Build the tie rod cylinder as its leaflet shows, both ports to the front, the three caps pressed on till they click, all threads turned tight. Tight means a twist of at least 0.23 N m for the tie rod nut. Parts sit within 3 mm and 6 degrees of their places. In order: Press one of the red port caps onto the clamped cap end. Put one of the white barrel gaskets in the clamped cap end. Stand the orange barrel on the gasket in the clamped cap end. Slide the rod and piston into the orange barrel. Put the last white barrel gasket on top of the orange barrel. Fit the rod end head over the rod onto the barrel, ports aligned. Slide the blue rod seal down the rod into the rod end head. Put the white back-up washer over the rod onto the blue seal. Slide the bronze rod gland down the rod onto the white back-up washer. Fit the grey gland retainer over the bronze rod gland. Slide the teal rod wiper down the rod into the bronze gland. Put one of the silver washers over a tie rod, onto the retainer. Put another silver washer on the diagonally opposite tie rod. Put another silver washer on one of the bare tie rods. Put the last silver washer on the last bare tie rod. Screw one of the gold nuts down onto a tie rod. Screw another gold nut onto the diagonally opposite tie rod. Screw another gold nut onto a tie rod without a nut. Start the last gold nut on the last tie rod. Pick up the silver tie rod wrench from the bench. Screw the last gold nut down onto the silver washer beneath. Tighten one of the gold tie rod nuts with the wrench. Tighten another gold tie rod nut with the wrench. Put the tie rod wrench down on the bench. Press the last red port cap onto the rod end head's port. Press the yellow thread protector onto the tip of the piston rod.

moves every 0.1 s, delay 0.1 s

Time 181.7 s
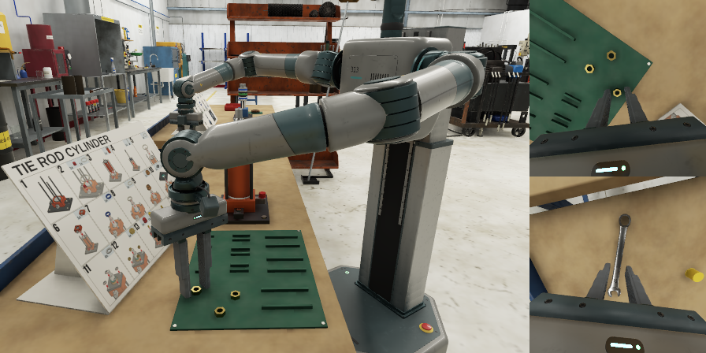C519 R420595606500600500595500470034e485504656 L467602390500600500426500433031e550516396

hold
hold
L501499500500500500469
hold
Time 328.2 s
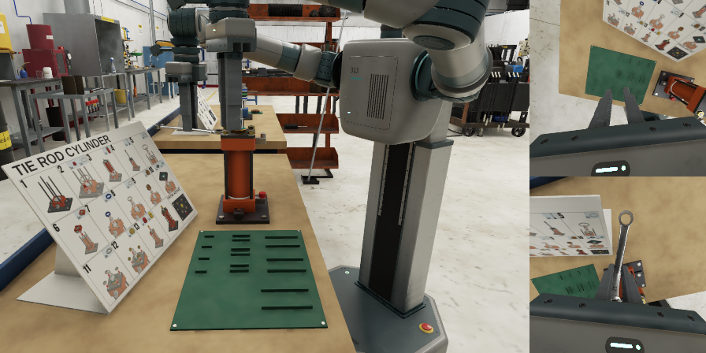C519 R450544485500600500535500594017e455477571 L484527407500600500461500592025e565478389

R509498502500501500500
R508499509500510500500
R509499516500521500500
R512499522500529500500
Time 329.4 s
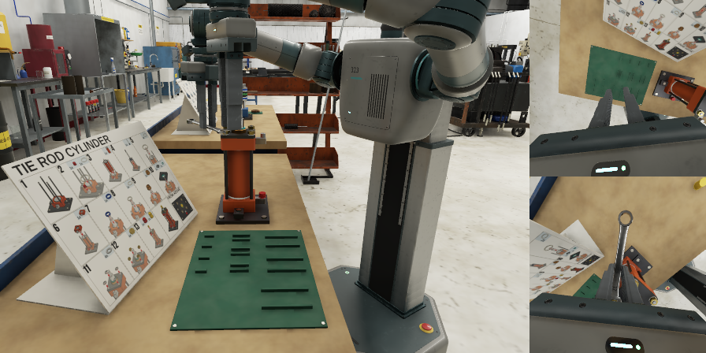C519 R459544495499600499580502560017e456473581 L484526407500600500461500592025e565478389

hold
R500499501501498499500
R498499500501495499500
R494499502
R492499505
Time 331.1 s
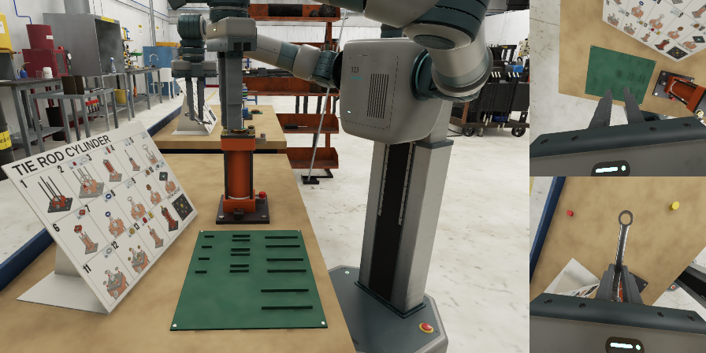C519 R444547531500600500593500537017e462481617 L484526407500600500461500592025e565478389

R478544572500519500500
R479545572500519500500e523530553
R479544572500519500500e525529550
R479544572501518501500e525526544
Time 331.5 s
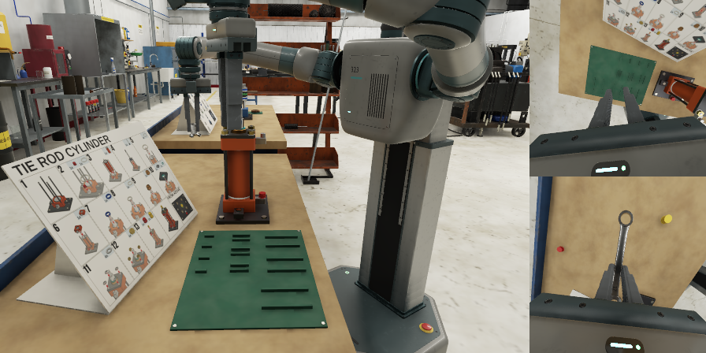C519 R436561553500600499599500517017e469491635 L484526407500600500461500592025e565478389

R478543572501518501500e526525541
R478544572501518501500e526522537
R478544572500519500500
R478544572500519500500
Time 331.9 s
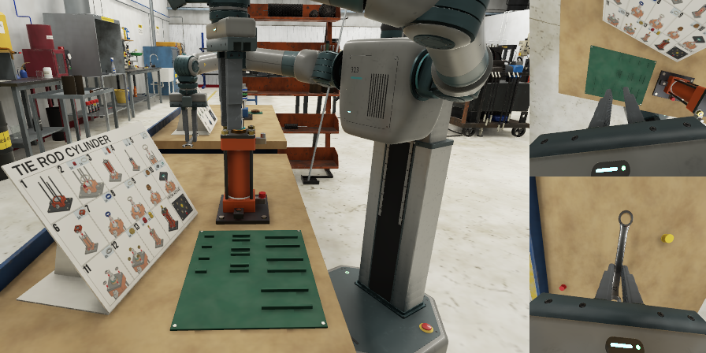C519 R429576576500600500600500497017e477499648 L484526407500600500461500592025e565478389

R479545571500519500500
R479545568501518501500
R483545557501515501500
R487544544501511501500
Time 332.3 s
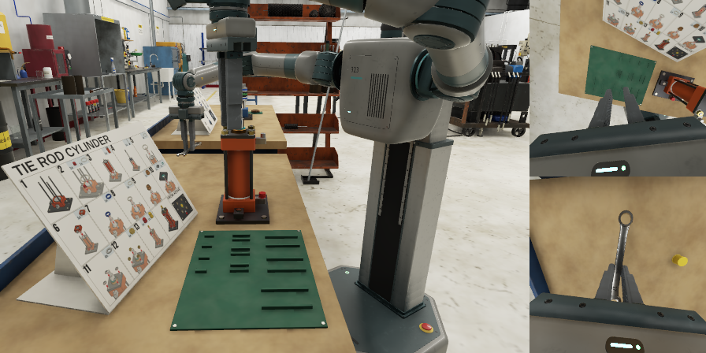C519 R423589595501600499598499479017e483504654 L484526407500600500461500592025e565478389

R493537526
R497529513
R500517504
R501508501
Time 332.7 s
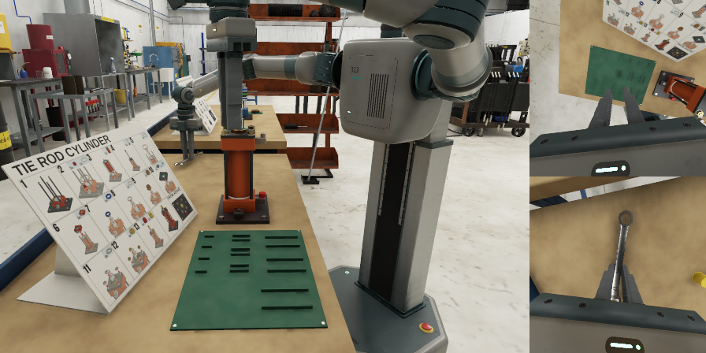C519 R419603606500600500595500470017e484507655 L484526407500600500461500592025e565478389

hold
hold
hold
hold
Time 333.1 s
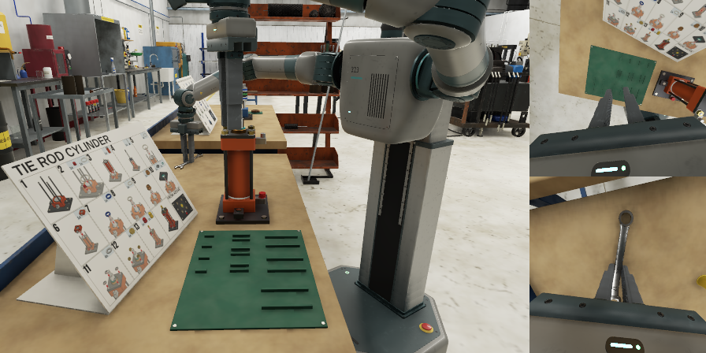C519 R419604607500600500595500470017e484507655 L484526407500600500461500592025e565478389

R501499500500500500510
R501497499500500500509
R499485495500497500500
R496473489500493500520
R488467472500481500500e484489483
R481470456500470500500e471487468
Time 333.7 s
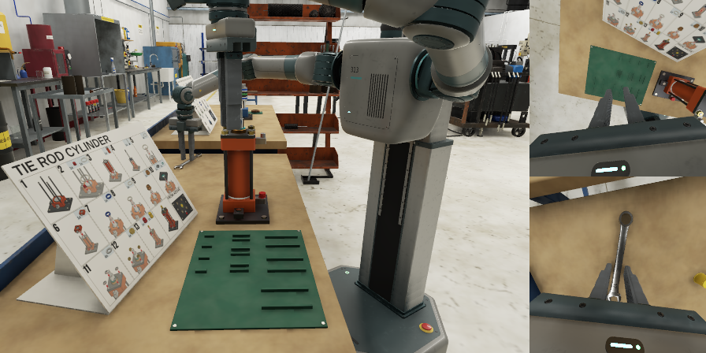C519 R418598604500600500597500477037e483506654 L484526408500600500461500592025e565478389

R473477439500459500500e460486453
R468483430500452500500e455487442
R466486425500448500500
R465487423500447501500
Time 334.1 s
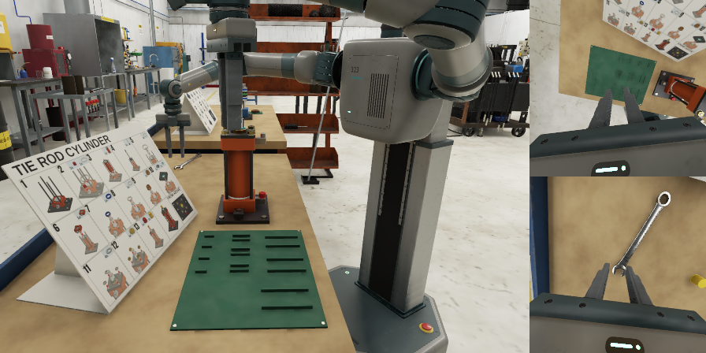C519 R409593587500600500599500517037e474503643 L484527407500600500461500592025e565478389

R466490424500448501500
R467493425500449501500
R468497428500450501500
R469501430500452501500
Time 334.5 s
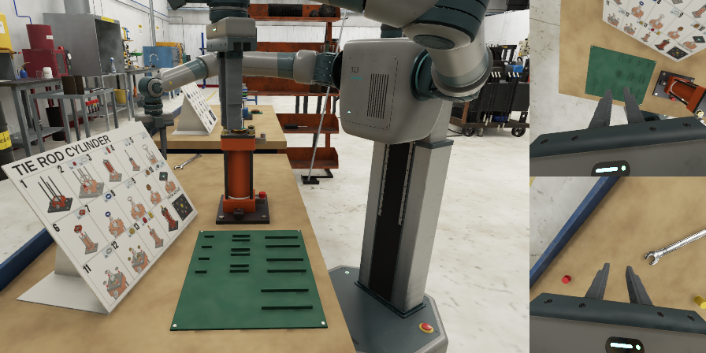C519 R398590563500600500574500567037e461501622 L484526407500600500461500592025e565478389

R470505433500453501500
R471507436500456501500
R474508441500459501500
R478508449500465501500
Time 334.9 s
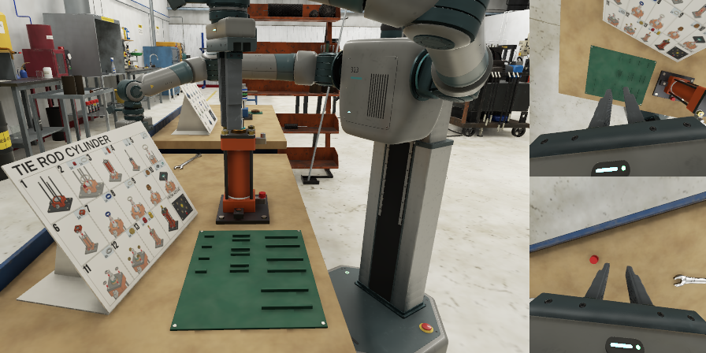C519 R387592540501600500527500596037e452505592 L484526407500600500461500592025e565478389

R486505464499475501500
hold
hold
R500499499
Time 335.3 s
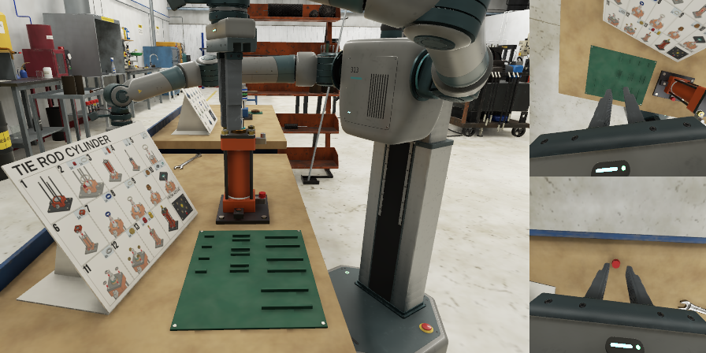C519 R383594531500600500506500600037e451508581 L484527407500600500461500592025e565478389

hold
hold
R501511499
R501522498
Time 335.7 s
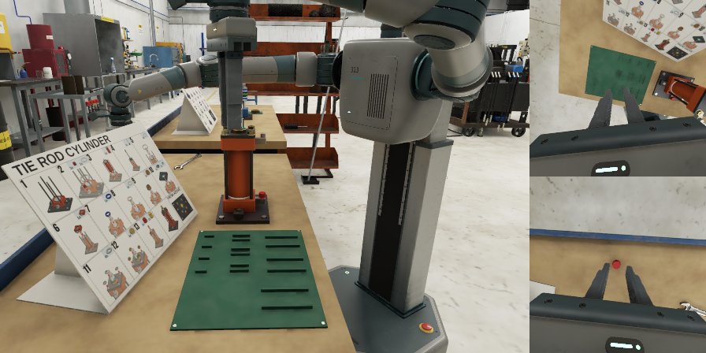C519 R383594531500600499506501600037e451509581 L484526407500600500461500592025e565478389

R502527498
R501524499
R501516500
hold
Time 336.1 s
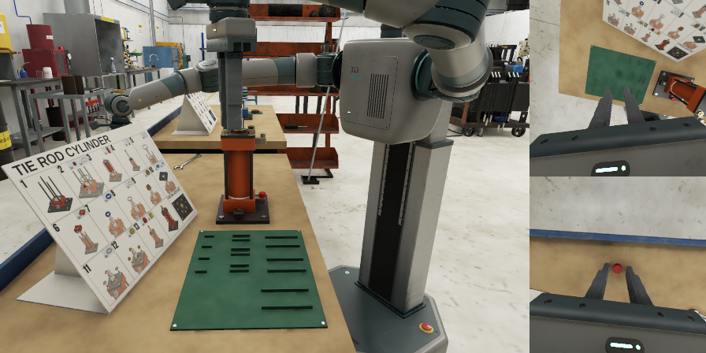C519 R383602530500600500506500600037e451514578 L484526407500600500461500592025e565478389

hold
hold
R502499500
R502499500501500500463
hold
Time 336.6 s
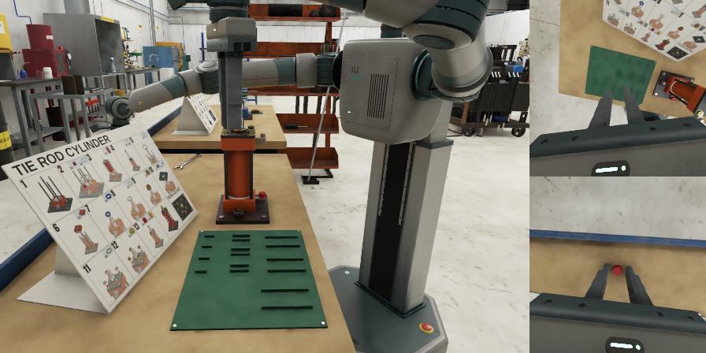C519 R383603530500600499506501600037e451514578 L484526407500600500461500592025e565478389

hold
R502498500500500500500
hold
hold
hold
